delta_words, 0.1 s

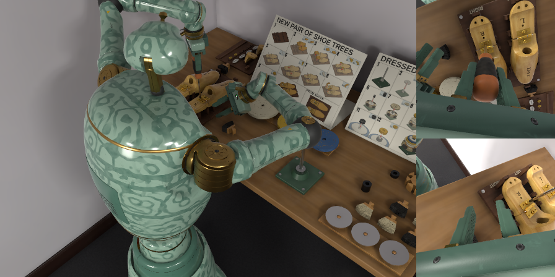R -24 1021 1170, -77 62 14, -27 -51 81, 33. L -93 897 1284, 0 100 0, -25 0 97, 29. Base. Camera 1982, -4 71 71, 100 6 0

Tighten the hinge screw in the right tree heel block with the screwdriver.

R right 0 L right 0 ccw 27 close 10 B500500500
